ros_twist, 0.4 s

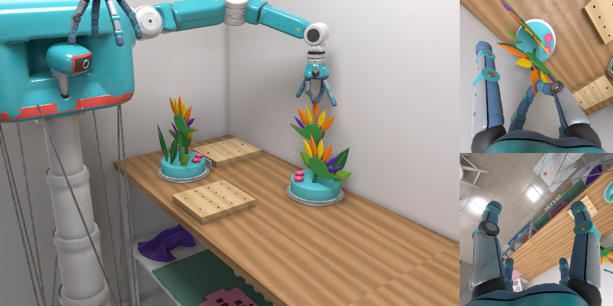R 419 21 604, 0 0 -100, 0 100 0, 126, tips 0 -73 123, 72 0 123, 0 72 123, -72 0 123. L 307 750 326, 5 1 -100, 1 -100 -1, 0, tips 0 5 122, 84 0 118, 0 -6 123, -84 0 118. Base. Camera 1396 -325 738, -77 52 -37, 56 83 -1

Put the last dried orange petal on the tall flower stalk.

right_twist: {linear: {x: 0.000, y: 0.000, z: 0.000}, angular: {x: 0.00, y: 0.00, z: 0.00}}
right_gripper: {position: 0.126}
right_thumb: {thumb_x: 0.000, thumb_y: 0.000, thumb_z: 0.000}
right_index: {index_x: 0.000, index_y: 0.000, index_z: 0.000}
right_middle: {middle_x: 0.000, middle_y: 0.000, middle_z: 0.000}
right_ring: {ring_x: 0.000, ring_y: 0.000, ring_z: 0.000}
left_twist: {linear: {x: -0.001, y: 0.003, z: -0.038}, angular: {x: 0.00, y: -0.01, z: 0.01}}
left_gripper: {position: 0.000}
left_thumb: {thumb_x: 0.000, thumb_y: 0.000, thumb_z: 0.000}
left_index: {index_x: 0.000, index_y: 0.000, index_z: 0.000}
left_middle: {middle_x: 0.000, middle_y: 0.000, middle_z: 0.000}
left_ring: {ring_x: 0.000, ring_y: 0.000, ring_z: 0.000}
cmd_vel: {linear: {x: 0.000, y: 0.000}, angular: {z: 0.000}}
